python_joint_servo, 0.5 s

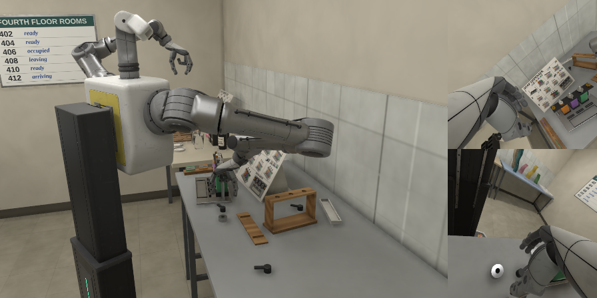R joints 60 54 -86 134 79 -45 -29, 378 -64 966, -1 0 -100, -42 91 0, 72, tips 11 7 134, 26 95 135, 6 95 136, -11 44 71. L joints 80 104 -50 113 118 -72 0, 532 417 1406, 0 0 -100, -82 57 0, 33, tips 14 -26 134, 25 -75 136, 7 -75 135, -11 -44 71. Torso joints 864. Base. Camera -466 -1059 1550, 62 73 -30, 75 -66 -3
right.servo_j([1.050, 0.945, -1.504, 2.334, 1.376, -0.778, -0.500])
right.gripper.move(0.072)
right.move_thumb(0.011, 0.007, 0.134)
right.move_index(0.026, 0.095, 0.135)
right.move_middle(0.006, 0.095, 0.136)
right.move_ring(-0.011, 0.044, 0.071)
left.servo_j([1.396, 1.807, -0.871, 1.965, 2.053, -1.249, 0.006])
left.gripper.move(0.033)
left.move_thumb(0.014, -0.026, 0.134)
left.move_index(0.025, -0.075, 0.136)
left.move_middle(0.007, -0.075, 0.135)
left.move_ring(-0.011, -0.044, 0.071)
torso.move(0.864)
base.move(0.000, 0.000, 0.000)

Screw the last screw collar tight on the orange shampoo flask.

right.servo_j([0.989, 0.896, -1.580, 2.254, 1.384, -0.772, -0.711])
right.move_middle(0.007, 0.095, 0.135)
left.move_thumb(0.015, -0.025, 0.134)
left.move_index(0.025, -0.076, 0.135)
left.move_middle(0.007, -0.076, 0.135)
left.move_ring(-0.011, -0.043, 0.071)
